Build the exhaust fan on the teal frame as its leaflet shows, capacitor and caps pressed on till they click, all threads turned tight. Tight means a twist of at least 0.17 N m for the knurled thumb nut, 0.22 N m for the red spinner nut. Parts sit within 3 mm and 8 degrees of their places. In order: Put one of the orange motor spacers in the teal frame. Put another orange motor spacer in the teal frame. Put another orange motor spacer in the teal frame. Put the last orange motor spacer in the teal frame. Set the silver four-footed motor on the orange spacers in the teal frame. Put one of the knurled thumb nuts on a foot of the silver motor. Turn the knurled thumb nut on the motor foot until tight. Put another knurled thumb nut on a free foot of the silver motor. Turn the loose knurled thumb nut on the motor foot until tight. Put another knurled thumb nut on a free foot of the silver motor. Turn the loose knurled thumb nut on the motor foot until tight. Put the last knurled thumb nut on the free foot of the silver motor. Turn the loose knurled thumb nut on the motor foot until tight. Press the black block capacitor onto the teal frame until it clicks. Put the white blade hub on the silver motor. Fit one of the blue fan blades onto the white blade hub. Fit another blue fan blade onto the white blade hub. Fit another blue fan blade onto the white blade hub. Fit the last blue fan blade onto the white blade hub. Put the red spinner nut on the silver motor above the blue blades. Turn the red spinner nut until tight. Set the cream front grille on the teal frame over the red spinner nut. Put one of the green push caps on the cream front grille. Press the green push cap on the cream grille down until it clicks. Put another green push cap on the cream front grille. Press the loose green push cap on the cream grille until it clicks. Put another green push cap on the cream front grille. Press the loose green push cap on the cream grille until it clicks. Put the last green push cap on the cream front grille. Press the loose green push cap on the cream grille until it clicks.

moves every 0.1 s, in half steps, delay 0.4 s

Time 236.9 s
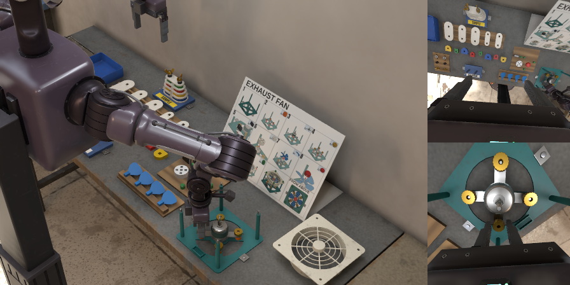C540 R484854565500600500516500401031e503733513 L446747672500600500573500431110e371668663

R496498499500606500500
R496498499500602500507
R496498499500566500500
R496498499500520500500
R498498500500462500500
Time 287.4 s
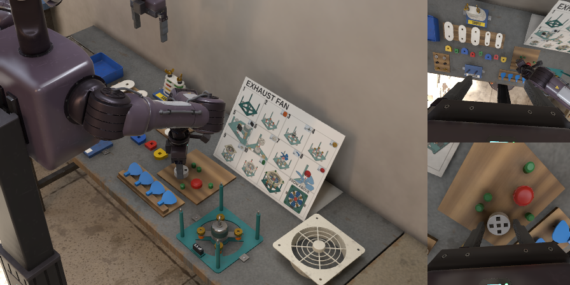C540 R466856633500600500495500400060e488749573 L446747672500600500573500431110e371667664

hold
hold
hold
hold
hold
hold
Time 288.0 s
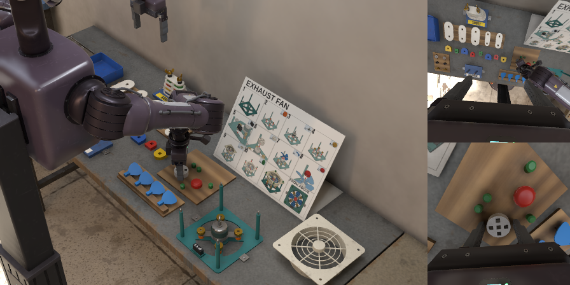C540 R466857633500600500495500400057e488749573 L446747672500600500573500431110e371667664

hold
R498482498
R498460498
R501432494500498500500
R505410485500494500500
R515398462500488500500e542446467
R527402436498480500500e550440444
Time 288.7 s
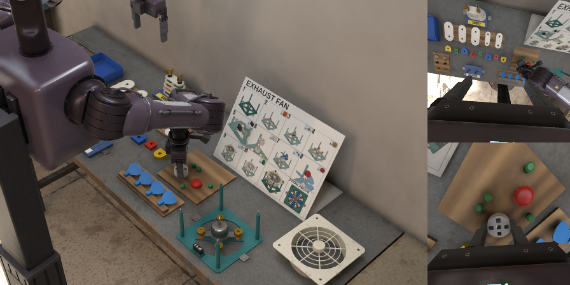C540 R466855633500600500495500400046e488749573 L446747672500600500573500431110e371667664

R540434410498472500500e549454419
R548468389498466502500e543470396
R552490379500462502500e535472382
R554498377500460500500
R552500379498460500500
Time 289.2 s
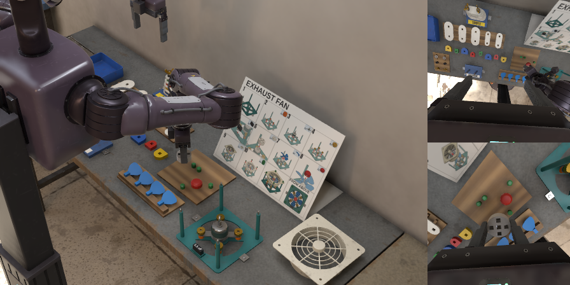C540 R471831624501600501507500400046e499736564 L446747673500600500573500431110e371668664

R551500381498462500500
R551500383500462500500
R550500385500462500500
R541504404500468500500
R529508428500476500500
